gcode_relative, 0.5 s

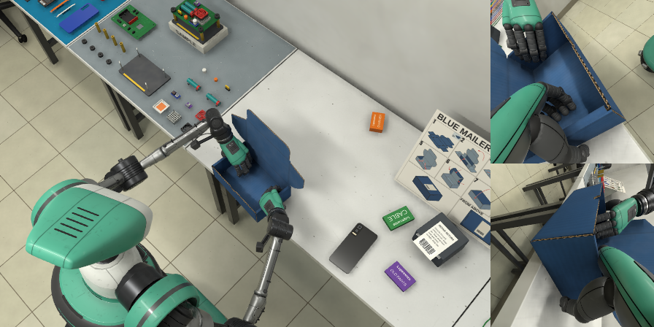R 568 -111 25, 61 3 -79, 6 99 8, 23, tips 15 28 124, 21 66 125, 4 67 125, -13 67 122, -27 69 109. L 568 105 21, 3 13 -99, 7 99 13, 56, tips 15 -11 124, 21 -81 125, 4 -81 125, -13 -78 122, -27 -79 110. Base. Camera 22 -651 1699, 30 38 -87, 69 -72 -7

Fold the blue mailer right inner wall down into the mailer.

T1 G91 G1 X9.2 Y-0.6 Z11.0 A4.9 B12.8 C2.5 S30.4
T1 M100 (thumb) -0.1 -2.5 0.1
T1 M100 (index) 0.4 3.2 0.0
T1 M100 (middle) -0.1 1.7 0.0
T1 M100 (ring) 0.0 2.9 0.0
T1 M100 (little) 0.1 2.9 0.0
T2 G91 G1 X28.0 Y13.6 Z12.5 A-14.2 B-13.3 C-2.6 S0.0
T2 M100 (thumb) 2.0 -36.2 -10.0
T2 M100 (index) -0.2 24.6 -3.9
T2 M100 (middle) 0.0 17.0 -2.8
T2 M100 (ring) 0.0 9.5 0.0
T2 M100 (little) -0.1 10.0 0.0
